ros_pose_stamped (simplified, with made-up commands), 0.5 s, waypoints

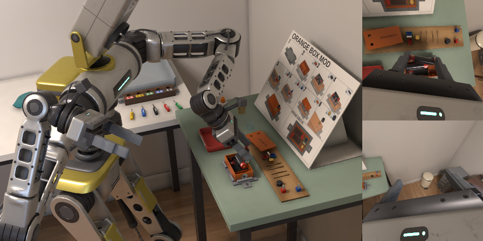R 310 -381 1251, 93 2 -37, 18 -90 39, 110. L 435 104 916, 56 15 -82, 27 -96 1, 64. Base. Camera 772 -1229 1910, -32 78 -54, 94 32 -9
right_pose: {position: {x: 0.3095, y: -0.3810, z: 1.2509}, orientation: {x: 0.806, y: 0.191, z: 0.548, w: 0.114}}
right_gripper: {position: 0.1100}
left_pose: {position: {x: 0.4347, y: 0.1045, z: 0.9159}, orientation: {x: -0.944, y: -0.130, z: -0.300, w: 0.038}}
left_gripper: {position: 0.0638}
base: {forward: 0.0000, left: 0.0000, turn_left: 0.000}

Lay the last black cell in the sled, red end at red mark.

right_pose: {position: {x: 0.3095, y: -0.3810, z: 1.2510}, orientation: {x: 0.806, y: 0.191, z: 0.548, w: 0.114}}
left_pose: {position: {x: 0.3997, y: 0.1100, z: 0.9115}, orientation: {x: -0.917, y: -0.264, z: -0.288, w: 0.084}}
left_gripper: {position: 0.0538}
base: {forward: -0.0001, left: 0.0000, turn_left: 0.000}
